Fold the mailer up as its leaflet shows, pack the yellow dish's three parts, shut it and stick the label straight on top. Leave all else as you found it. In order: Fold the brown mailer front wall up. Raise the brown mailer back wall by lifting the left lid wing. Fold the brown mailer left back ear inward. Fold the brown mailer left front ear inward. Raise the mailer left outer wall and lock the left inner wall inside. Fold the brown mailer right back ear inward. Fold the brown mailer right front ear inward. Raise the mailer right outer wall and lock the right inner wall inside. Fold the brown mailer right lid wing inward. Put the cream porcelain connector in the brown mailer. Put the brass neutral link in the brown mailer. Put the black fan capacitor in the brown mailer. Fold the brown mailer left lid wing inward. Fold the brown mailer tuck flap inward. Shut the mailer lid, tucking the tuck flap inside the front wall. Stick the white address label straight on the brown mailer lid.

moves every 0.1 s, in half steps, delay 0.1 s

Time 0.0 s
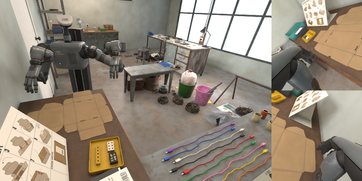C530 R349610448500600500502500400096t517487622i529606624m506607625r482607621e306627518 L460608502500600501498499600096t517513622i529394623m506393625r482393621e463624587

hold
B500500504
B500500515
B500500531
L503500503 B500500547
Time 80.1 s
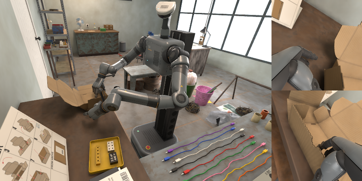C530 R432649491499600501453500412072t517487622i529606624m506544575r487540567e479608594 L439635423468546583567449554071t517513622i529395624m506456575r487460567e562604408

R520516473504504494500 L505502473500504500500
R522516473 L505502474500504500500
R522516473507502495500 L505500473500504500500
R522516473507504495500 L505500473500504500500
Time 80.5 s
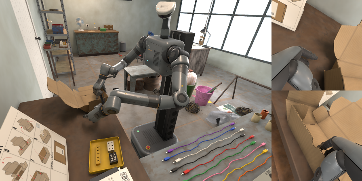C530 R435649486500600500450500413071t517487622i529604624m506544575r487540567e479610591 L441635418470545584569449552071t517513622i529395624m506456575r487460567e562603407

R522516473 L505502473
R516516481507502495500 L503502480500502500500
hold
R507516497
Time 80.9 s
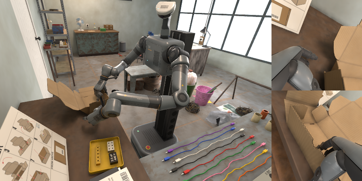C530 R438648482500600500447500415070t517487622i529604624m506544575r487540567e479612587 L442635413472546585570449551071t517513622i529395624m506456575r487460567e562601406

Ri500502499
hold
Rt499500499
Ri500503499
Rt499499499 L497504497
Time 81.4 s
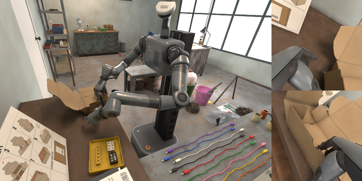C530 R438648482500600500447500415071t517487621i529604624m506544575r487540567e479612587 L442635413472546585570449550071t517513622i529395624m506456575r487460567e562601406

Rt499498499
Rt500497498i500501499
hold
Rt500498499
R500516500505490496500i500501499 L499502498502498499500
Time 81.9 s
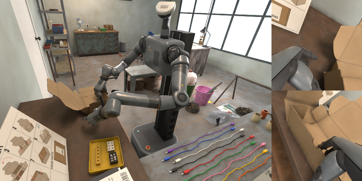C530 R438649482500600501447501415074t516484619i529605624m506544575r487540567e479612587 L442635413472546585570449550071t517513622i529395624m506456575r487460567e562601406

R489516506505470496500 L497502499502494499500
R482516509507460495500 L488502502503492497500
R488514507507472495500i500501499 L468504512511496489500
Ri500501499 L451504518521502482500
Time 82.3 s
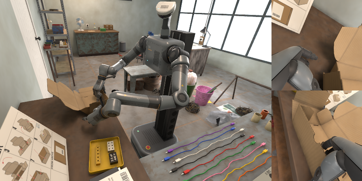C530 R436649482500600501465501406075t516483619i529606624m506544575r487540567e476609588 L441635413470544584567446552071t517513622i529395624m506456575r487460567e562602407

Ri500501499 L446504522524506478500
Ri500501499 L450502525523508481500
Ri500502499 L461504534520510486500
L471502543519510493500
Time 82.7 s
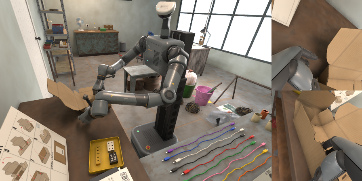C530 R435649483500600501466501406075t516483619i529606623m506544575r487540567e475608588 L430635419479532592560430538071t517513622i529395624m506456575r487460567e545599409

L483500547515508499500
Ri500502498 L496498546510500505500
L517494541500484513500
R501514502 L535492536492474518500
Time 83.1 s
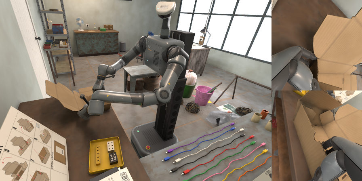C530 R435649483500600501467501406076t516483619i529606623m506544575r487540567e475608588 L428634429481523596562427530071t517513622i529394624m506456575r487460567e539601413

Ri500503498 L539492535487476516500
L531496531483482513500
L522506530477482513500
L517514528470480517500i500502501
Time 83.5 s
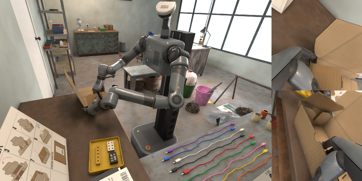C530 R435649483500600501467501406076t516483619i529607623m506544575r487540567e475608588 L434633435463531587563439548072t517513622i529393623m506456575r487460567e558607412

Ri500503498 L513524523466484528500
L508530516469492531500i500503501
Rt501500500i500503498 L503522509482498520500e523520521
Li499506502
